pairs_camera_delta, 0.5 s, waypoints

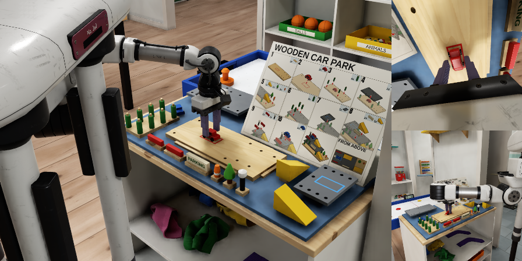R 47 -3 1438, 4 87 48, -72 36 -59, 36. Base. Camera 757, -4 -87 -49

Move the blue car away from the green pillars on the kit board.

position x=-11 y=-50 z=-7 rotation rx=+0.3 ry=+4.7 rz=+2.6 grip=+10
